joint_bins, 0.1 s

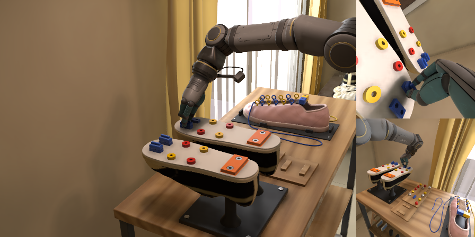R joints -3 54 -17 49 56 75 -116, 637 67 175, 29 3 -96, 0 100 3, 0, tips 11 31 103, 13 50 105, 5 38 53. Torso joints 583. Base. Camera 142 851 612, 50 -76 -42, -85 -53 -6

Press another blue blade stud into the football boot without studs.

128 128 128 127 128 128 128 0 128 128 128 128 128 128 128 128 128 128 128 128 128
